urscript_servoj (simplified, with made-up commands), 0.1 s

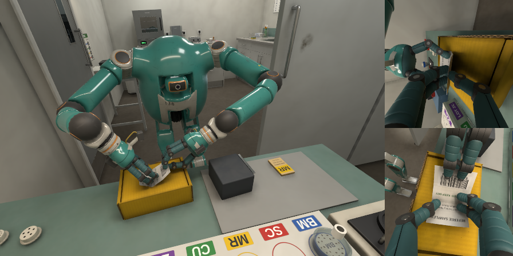R joints 69 52 -30 85 91 -87 19, 557 -157 95, -2 54 -84, 95 27 15, 30, tips 0 -25 145, 12 23 146, -12 22 146. L joints 89 43 -72 85 120 -31 -51, 553 -98 113, 8 -87 -49, -4 49 -87, 0, tips 0 7 144, 12 -7 146, -12 -7 145. Torso joints 416. Base. Camera 1003 -90 504, -85 15 -51, 21 98 -5
right: servoj([1.2004, 0.9000, -0.5253, 1.4767, 1.5909, -1.5101, 0.3275])
right: rq_move(194)
right: set_thumb([0.000, -0.025, 0.145])
right: set_index([0.012, 0.023, 0.146])
right: set_middle([-0.012, 0.022, 0.146])
left: servoj([1.5509, 0.7569, -1.2496, 1.4894, 2.0920, -0.5378, -0.8955])
left: rq_move(255)
left: set_thumb([0.000, 0.007, 0.144])
left: set_index([0.012, -0.007, 0.146])
left: set_middle([-0.012, -0.007, 0.145])
set_torso([0.416])
set_base([0.000, 0.000, 0.0000])

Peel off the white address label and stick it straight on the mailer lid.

right: servoj([1.1973, 0.8950, -0.5310, 1.4685, 1.5868, -1.5087, 0.3229])
right: set_thumb([0.000, -0.024, 0.145])
right: set_middle([-0.012, 0.023, 0.146])
left: servoj([1.5526, 0.7570, -1.2483, 1.4886, 2.0930, -0.5397, -0.8952])
left: set_thumb([0.000, 0.002, 0.143])
left: set_index([0.012, -0.002, 0.144])
left: set_middle([-0.012, -0.001, 0.142])
set_base([0.000, 0.000, -0.0001])
